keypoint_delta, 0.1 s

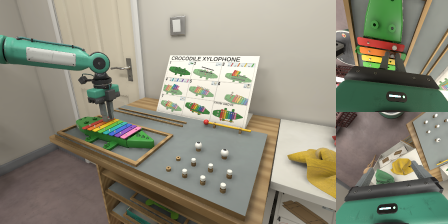R 317 55 214, 0 100 0, -57 0 82, 110. L -243 270 661, 1 100 0, 53 0 85, 18. Base. Camera 336, -1 36 93, 100 4 0

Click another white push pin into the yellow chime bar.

R500500499 L500498499504500506496501495 B500500500
